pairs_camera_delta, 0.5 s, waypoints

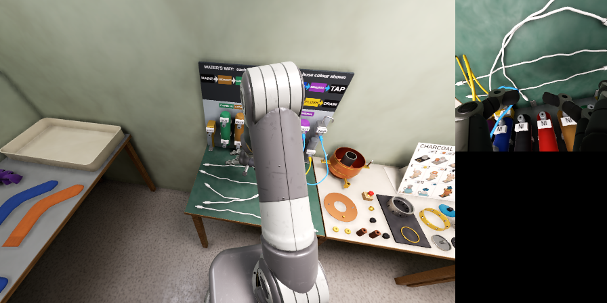R 122 85 971, 9 45 89, -90 -35 26, 40, tips 0 -33 158, 30 124 157, 0 31 160, -30 125 157. Base. Head -8 48. Camera 1712, 0 -67 -74

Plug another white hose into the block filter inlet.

position x=-1 y=+0 z=-3 rotation rx=+1.2 ry=+14.5 rz=+14.4 grip=+1 thumb thumb_x=+0 thumb_y=+0 thumb_z=+0 index index_x=+0 index_y=+0 index_z=+0 middle middle_x=+0 middle_y=+0 middle_z=+0 ring ring_x=+0 ring_y=+0 ring_z=+0 | base forward=+0 left=+0 turn_left=+0.0
